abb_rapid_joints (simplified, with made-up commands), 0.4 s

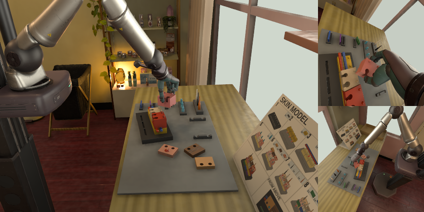R joints 11 53 33 101 21 7 -73, 540 210 156, 0 0 -100, 54 84 0, 47, tips 15 16 124, 24 78 125, 6 78 125, -10 43 56, -22 42 51. Torso joints 857. Base. Camera 516 -834 615, -1 90 -43, 100 -1 -4
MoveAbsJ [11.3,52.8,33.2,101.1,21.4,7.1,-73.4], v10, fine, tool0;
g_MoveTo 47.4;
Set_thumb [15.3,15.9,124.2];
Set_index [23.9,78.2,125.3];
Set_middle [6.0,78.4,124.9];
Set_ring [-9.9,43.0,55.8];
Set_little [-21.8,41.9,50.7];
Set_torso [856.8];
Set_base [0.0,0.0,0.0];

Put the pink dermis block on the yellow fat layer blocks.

MoveAbsJ [-0.2,47.5,27.8,109.8,36.2,-11.6,-60.5], v150, fine, tool0;
g_MoveTo 32.6;
Set_thumb [17.1,45.9,117.2];
Set_index [22.6,61.3,122.2];
Set_middle [5.4,63.5,121.0];
Set_ring [-10.0,43.2,55.7];
Set_little [-21.5,41.9,50.6];
Set_base [-0.1,0.0,0.0];
